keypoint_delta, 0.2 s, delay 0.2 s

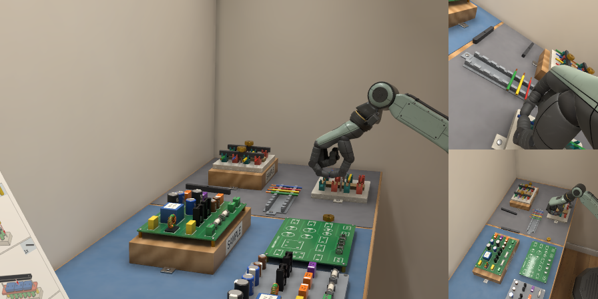R 293 409 1567, -3 100 -7, -94 0 35, 0, tips 23 47 128, 25 64 131, 8 54 76, -14 52 68. Base. Camera 1320, 0 21 98, 100 -2 0

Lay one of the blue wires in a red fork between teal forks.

R515515516501501500501501499t500504499i501494496m500500500r500500500 B500500500
